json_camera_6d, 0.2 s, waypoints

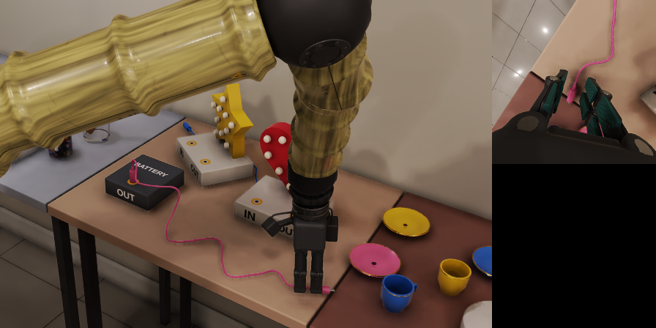R 117 209 1176, 3 86 51, 12 -51 85, 34. Camera 819, 5 -85 -52
{"arm": {"position": [0.117, 0.209, 1.176], "rotation": [-0.993, -0.037, 0.114, 0.117, -0.506, 0.855], "gripper": 0.034}}

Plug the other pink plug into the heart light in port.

{"arm": {"position": [0.115, 0.218, 1.183], "rotation": [-0.993, -0.036, 0.114, 0.117, -0.506, 0.854], "gripper": 0.034}}
